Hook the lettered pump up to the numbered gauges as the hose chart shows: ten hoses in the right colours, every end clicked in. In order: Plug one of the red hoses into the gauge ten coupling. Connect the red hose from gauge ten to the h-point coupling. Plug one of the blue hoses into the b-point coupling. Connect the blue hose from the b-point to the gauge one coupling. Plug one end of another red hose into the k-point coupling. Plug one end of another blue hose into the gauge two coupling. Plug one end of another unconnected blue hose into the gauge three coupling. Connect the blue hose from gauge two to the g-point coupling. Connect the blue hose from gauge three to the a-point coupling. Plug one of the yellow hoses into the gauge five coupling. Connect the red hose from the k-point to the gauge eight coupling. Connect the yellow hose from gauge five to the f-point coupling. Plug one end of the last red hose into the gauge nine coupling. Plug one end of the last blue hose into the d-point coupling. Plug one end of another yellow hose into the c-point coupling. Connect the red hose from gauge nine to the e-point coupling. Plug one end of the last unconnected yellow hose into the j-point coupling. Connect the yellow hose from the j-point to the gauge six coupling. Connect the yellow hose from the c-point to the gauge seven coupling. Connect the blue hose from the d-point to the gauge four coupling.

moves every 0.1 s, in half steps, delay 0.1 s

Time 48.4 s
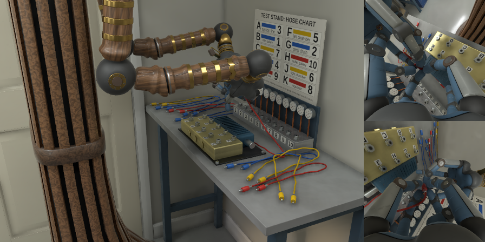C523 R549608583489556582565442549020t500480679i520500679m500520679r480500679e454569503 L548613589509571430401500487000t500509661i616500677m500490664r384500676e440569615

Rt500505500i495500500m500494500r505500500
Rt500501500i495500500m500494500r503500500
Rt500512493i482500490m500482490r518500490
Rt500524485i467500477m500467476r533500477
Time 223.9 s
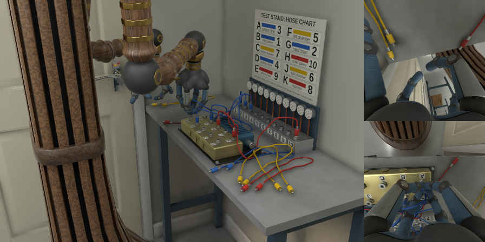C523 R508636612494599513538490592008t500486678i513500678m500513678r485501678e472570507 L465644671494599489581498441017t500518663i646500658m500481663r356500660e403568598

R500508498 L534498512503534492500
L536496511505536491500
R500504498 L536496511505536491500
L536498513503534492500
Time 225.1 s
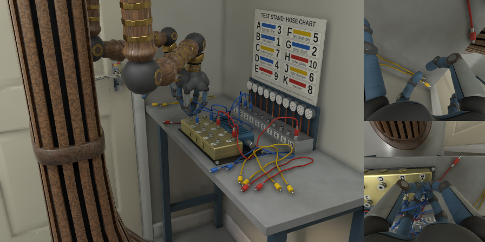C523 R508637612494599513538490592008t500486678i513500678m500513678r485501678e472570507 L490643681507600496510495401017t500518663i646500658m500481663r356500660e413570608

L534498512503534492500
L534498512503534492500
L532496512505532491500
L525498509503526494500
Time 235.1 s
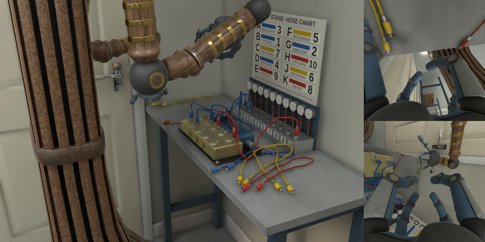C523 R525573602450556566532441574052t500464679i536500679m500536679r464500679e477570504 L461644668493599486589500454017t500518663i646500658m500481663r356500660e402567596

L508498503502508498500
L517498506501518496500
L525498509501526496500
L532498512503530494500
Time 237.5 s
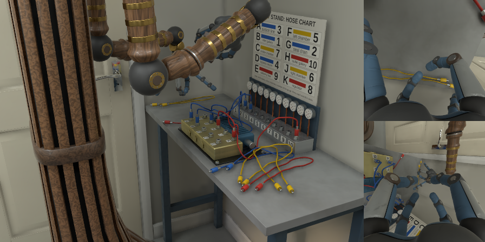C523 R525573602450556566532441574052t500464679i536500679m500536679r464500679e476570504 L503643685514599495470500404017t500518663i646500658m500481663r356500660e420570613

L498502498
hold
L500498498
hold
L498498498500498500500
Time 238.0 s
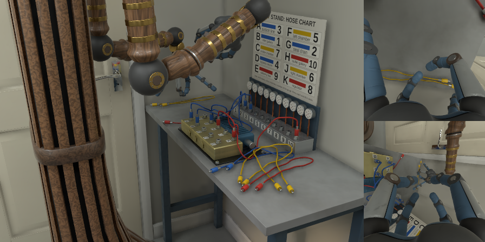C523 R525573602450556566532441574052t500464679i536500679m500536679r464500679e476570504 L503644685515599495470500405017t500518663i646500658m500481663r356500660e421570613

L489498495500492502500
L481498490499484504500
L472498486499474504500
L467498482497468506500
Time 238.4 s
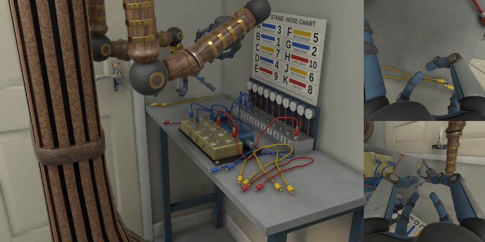C523 R525573602450556566532441574052t500464679i536500679m500536679r464500679e476570504 L500644684513599495479498402017t500518663i646500658m500481663r356500660e419570612

L465498482497466508500
L463498483497466508500
L463498483497466508500
L463498483495466509500
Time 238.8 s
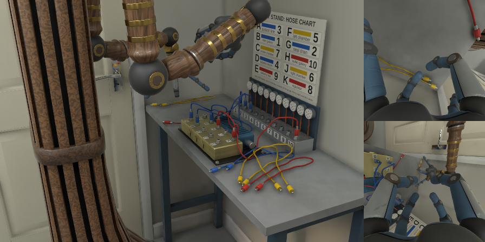C523 R525573602450556566532441574052t500464679i536500679m500536679r464500679e476570504 L492644681509600496505496400017t500518663i646500658m500481663r356500660e414570609

L463498483495466509500
L463496483497464508500
L461498483497464508500
L461498483497466508500
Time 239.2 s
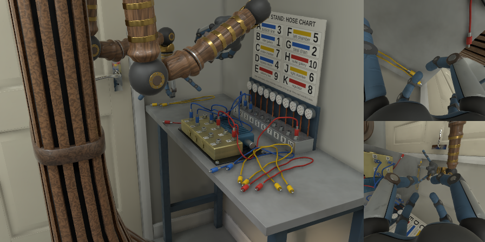C523 R525573602450556566532441574052t500464679i536500679m500536679r464500679e476570504 L484643678503600495533495406017t500518663i646500658m500481663r356500660e410569606

L463498483497466506500
L463498481495466507500
L463498483495466509500e485496494
L463498483497466508500
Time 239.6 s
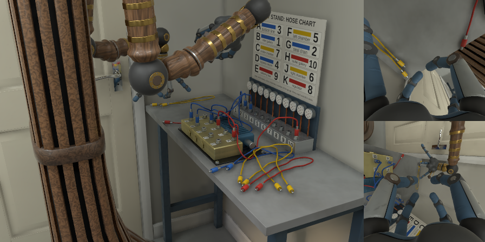C523 R525573602450556566532441574052t500464679i536500679m500536679r464500679e477570504 L475643674499600493557494418017t500518663i646500658m500481663r356500660e406569602

L463498483497466508500
L463498483495464509500
L463498483495466509500
L466498484497468508500
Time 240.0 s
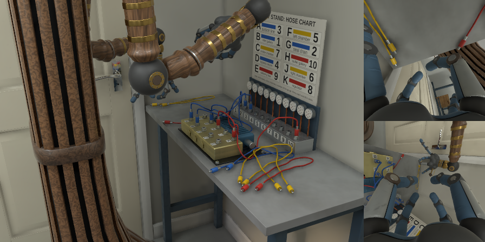C523 R525573602450556566532441574052t500464679i536500679m500536679r464500679e476570504 L467643671495599489578497438017t500518663i646500658m500481663r356500660e403568600

L470498488497474506500
L478500489499480504500
L487504494498488502500
L494506497
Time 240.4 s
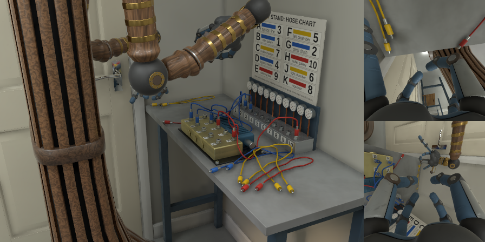C523 R525573602450556566532441574052t500464679i536500679m500536679r464500679e477570504 L461643668493599486588499453017t500518663i646500658m500481663r356500660e401567597

L498502498500500502500
L500500498
hold
hold
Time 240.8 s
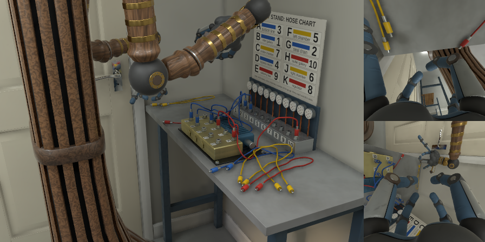C523 R525573602450556566532441574052t500464679i536500679m500536679r464500679e477570504 L461644668492599486589500454017t500518663i646500658m500481663r356500660e401567597

L506498501502508498500
L517498506501518496500
L526498511501526494500
L532498512503530492500
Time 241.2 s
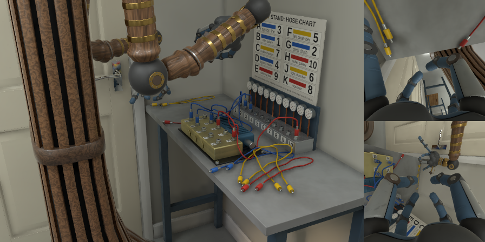C523 R525573602450556566532441574052t500464679i536500679m500536679r464500679e476570504 L464644669493599487584499446017t500518663i646500658m500481663r356500660e402567598

L534498512505534491500
L534498514505534491500
L534496514503534492500
L534496514503536492500
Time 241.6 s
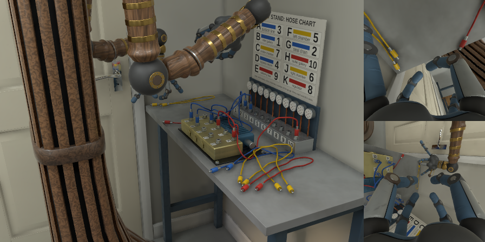C523 R525573602450556566532441574052t500464679i536500679m500536679r464500679e477570504 L472644673497600491567495426017t500518663i646500658m500481663r356500660e404568601

L534498514505536491500
L534498514505534491500
L534496514503534492500
L536496513503534492500
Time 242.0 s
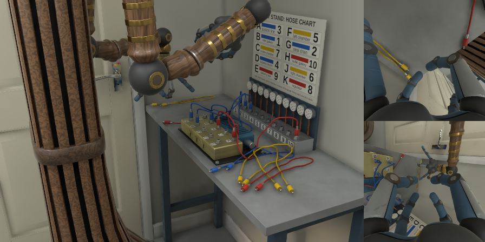C523 R525573602450556566532441574052t500464679i536500679m500536679r464500679e476570504 L480644676501600494543494410017t500518663i646500658m500481663r356500660e407569604

L536498513505534491500
L534498514505536491500
L534498514505536491500
L534496514505534491500
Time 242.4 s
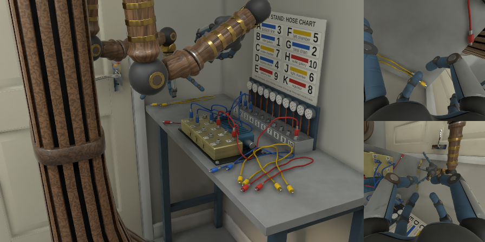C523 R525573602450556566532441574052t500464679i536500679m500536679r464500679e476570504 L488643679506600496516495401017t500518663i646500658m500481663r356500660e411569608

L534496514503534492500
L534498514503534492500
L534498514505534491500
L534496514505532491500
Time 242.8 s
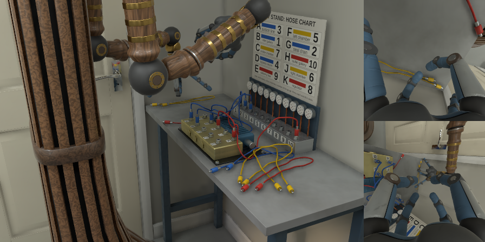C523 R525573602450556566532441574052t500464679i536500679m500536679r464500679e476570504 L497643683511599496489497401017t500518663i646500658m500481663r356500660e416570610

L526498511503526494500
L519498508501520494500
L510502503501510496500
L502504500502504500500
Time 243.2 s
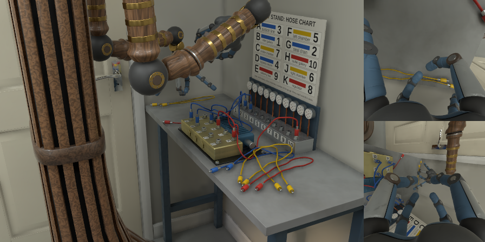C523 R525573602450556566532441574052t500464679i536500679m500536679r464500679e476570504 L503643685515599495470500404017t500518663i646500658m500481663r356500660e420570613

L500502498
hold
hold
L517512510
L535526520
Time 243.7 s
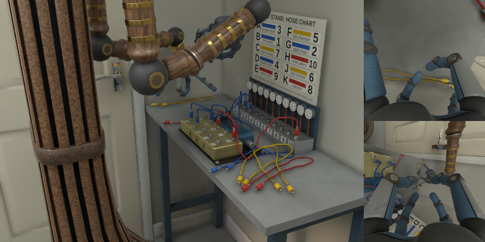C523 R525573602450556566532441574052t500464679i536500679m500536679r464500679e476570504 L503644685515599495470500405017t500518663i646500658m500481663r356500660e421570613

L537530519
L530530512
L516528502
L503526496
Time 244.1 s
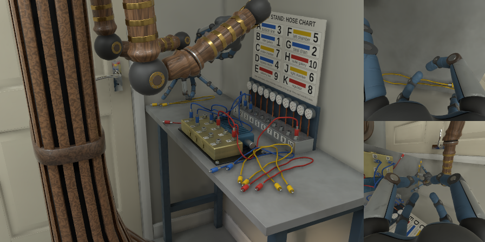C523 R525573602450556566532441574052t500464679i536500679m500536679r464500679e476570504 L510651689514599495470500405017t500518663i646500658m500481663r356500660e429570617

L500520488
L504516483
L507508479500500498500
L509502475r496500496
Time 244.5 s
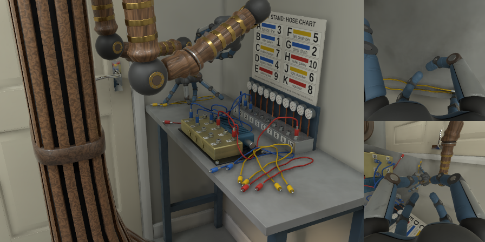C523 R525573602450556566532441574052t500464679i536500679m500536679r464500679e476570504 L512656688514599495470500405017t500518663i646500658m500481663r356500659e430570617

L510496472r496501496
L509490475
L504470487
L497448496500498500500r497500497
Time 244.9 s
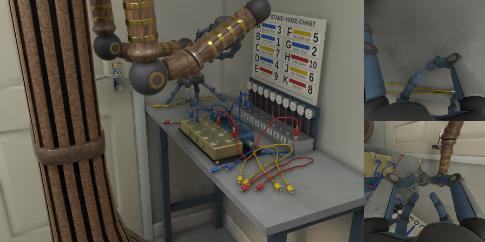C523 R525573602450556566532441574052t500464679i536500679m500536679r464500679e476570504 L514656682515599495470500405017t500518663i646500658m500481663r354500658e428570616

L484436500500492502500r498500498
L471440498500484502500
L456466500501476504500
L442494504501470508500r498500498
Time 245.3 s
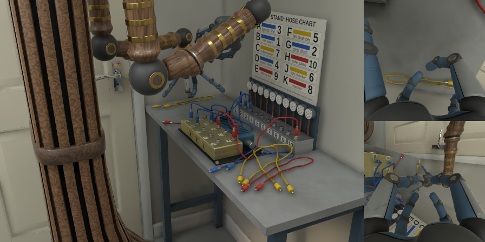C523 R525573602450556566532441574052t500464679i536500679m500536679r464500679e476570504 L511643682514599497476501403017t500518663i646500658m500481663r355500658e424570614

L436508505501466508500
L436510505503466508500
L438510502503466508500
L438510502503466508500
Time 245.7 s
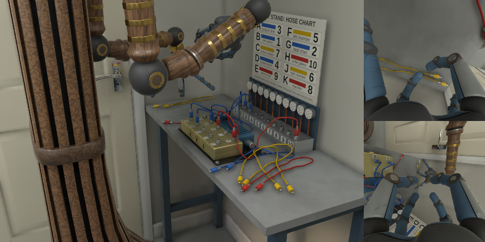C523 R525573602450556566532441574052t500464679i536500679m500536679r464500679e476570504 L498644684509600501501501400017t500518663i646500658m500481663r355500658e416570610

L438510504503466508500
L438510504501466508500
L440508502501468508500
L444508501503470508500e477496493
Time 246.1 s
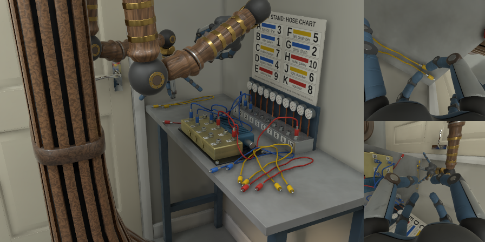C523 R525573602450556566532441574052t500464679i536500679m500536679r464500679e476570504 L484646685503600504527503404017t500518663i646500658m500481663r355500659e410569607

L456506502503476506500
L468504502503484504500
L482506500501492504500
L494506499500496502500
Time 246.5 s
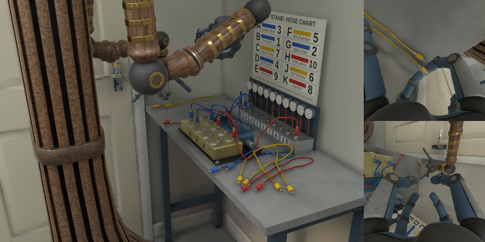C523 R525573602450556566532441574052t500464679i536500679m500536679r464500679e476570504 L474648686498600506545506411017t500518663i646500658m500481663r355500659e405568605

hold
hold
hold
L504514497498496498500
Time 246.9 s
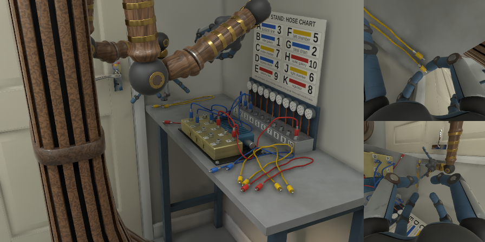C523 R525573602450556566532441574052t500464679i536500679m500536679r464500679e476570504 L473649686497600506546507412017t500518663i646500658m500481663r355500659e406569605

L510530499493492495500
L512536500491490495500
L510534501494492497500
L506528499497496496500
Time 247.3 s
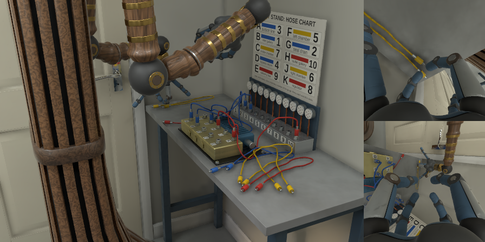C523 R525573602450556566532441574052t500464679i536500679m500536679r464500679e476570504 L475655686499600501551502414017t500518663i646500658m500481663r355500659e409569606

L500522498500498498500
L498520498
L498518498
L498510498m499500501
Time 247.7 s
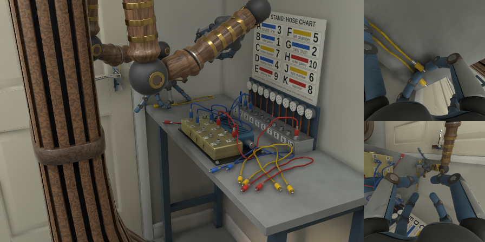C523 R525573602450556566532441574052t500464679i536500679m500536679r464500679e476570504 L476661686500600500553500415017t500518663i646500658m501482662r355500659e411569607

Lm499498503
Lm499497504
Lm499495504
Lt500498500m499498504r499500499
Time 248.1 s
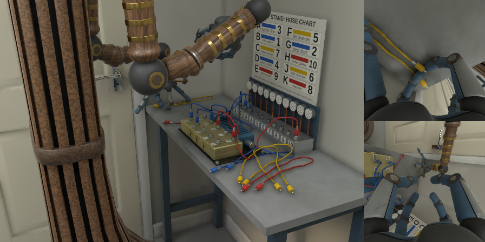C523 R525573602450556566532441574052t500464679i536500679m500536679r464500679e476570504 L476661687500600501553501415014t500518663i646500658m501485660r355500659e411569607

Lt500495500m499501503
Lt500495500m499502503
Lt500495500m499502502
Lt500498498m499501499
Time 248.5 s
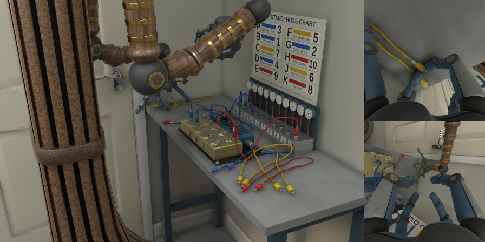C523 R525573602450556566532441574052t500464679i536500679m500536679r464500679e476570504 L476661687500600501553501415008t500515663i646500658m501487661r356500659e411569607

L497504496t500492492i496500503m499510491r501500501
Lt500486487i493500506m499519482r505500504
Lt500484487i492500506m499521482r509500507
Lt500489492i492500506m500515489r509500507
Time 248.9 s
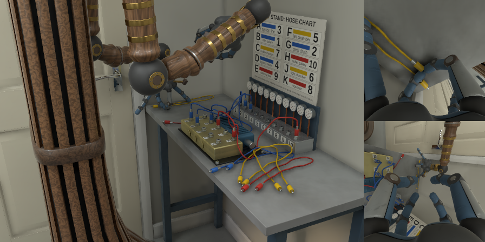C523 R525573602450556566532441574052t500464679i536500679m500536679r464500679e476570504 L476662687500600500553500415000t500511660i644500659m500491658r358500661e411569607

Lt500492494i492500506m500513491r508500506
Lt500495497i492500506m500510493r507500505
Lt500496498i492500506m500508495r503500502
Lt500498500i492500506m500505498r499500499
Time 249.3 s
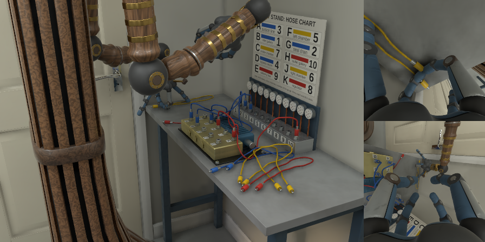C523 R525573602450556566532441574052t500464679i536500679m500536679r464500679e476570504 L476662687501600501553500415000t500509659i640500662m500491659r368500669e411569607

Lt500499500m500503499
Lt500499500i494500504m500502499r497500498
L497498496t500499500i497500502m500502499r497500498
R498500500 L497492496i499500501r497500497
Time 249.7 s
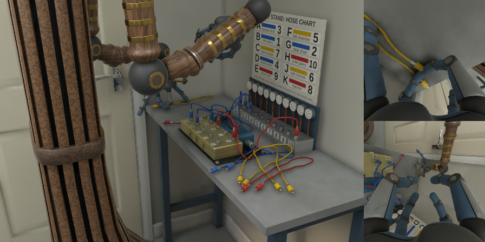C523 R525573602450556566532441574052t500464679i536500679m500536679r464500679e476570504 L476662687501600501553500415000t500510661i637500664m500491660r367500668e411569607

R496502501 L497478496r497500497
R496502501 L499464496t500498499m500504498r498500498
R496502501 L503450490500502498500t500497498i498500501m500505497r500499500
R496502501 L508436481497506496500t500496498i497500502r503500502
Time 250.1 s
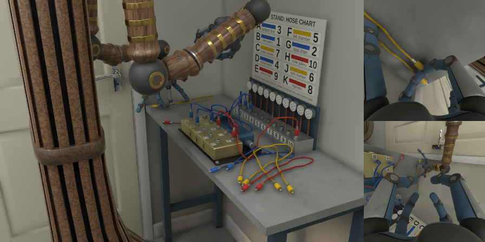C523 R524574602450556566532441574052t500464679i536500679m500536679r464500679e476570504 L476657686500600500553500415000t500510661i637500665m500490661r364500665e410569607

R496502499 L512436472497514492500t500495497i495500503m500506495r505500504
R496502499 L516450466498524486500i496500503m500507495r505500504
R496502501 L515464462498530482500t500494496m500509494
R496502501 L515472462496530482500m500509493r502500501
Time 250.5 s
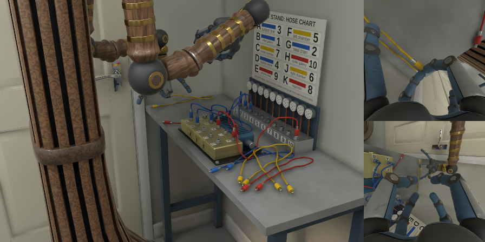C523 R524574603450556566532441574052t500464679i536500679m500536679r464500679e476570504 L479645681507600499543496410000t500510662i632500668m500490661r368500668e405568604

R496504501 L515474462496530482500t500493495m500510492
L515474462495530480500m500512491
R498502500 L515474464495528480500t500492494
R496502501 L515476462495528480500m500513490
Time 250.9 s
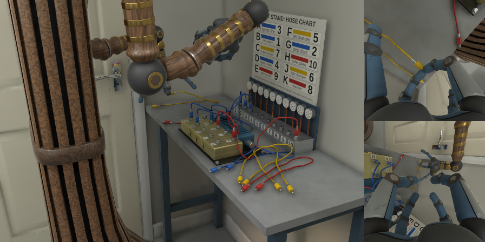C523 R523575604450556566532441574052t500464679i536500679m500536679r464500679e475570504 L483639672519598493520489403000t500509662i631500669m500490662r370500669e398567601

R496502501 L515476462495530480500t500491493i499500500m500514489r501500500
R496502501 L515474462498530482500
R496502501 L515474464498530482500t500490492i498500501m500516488r501500501
R498502500 L517474463495530480500m500516487r501500501
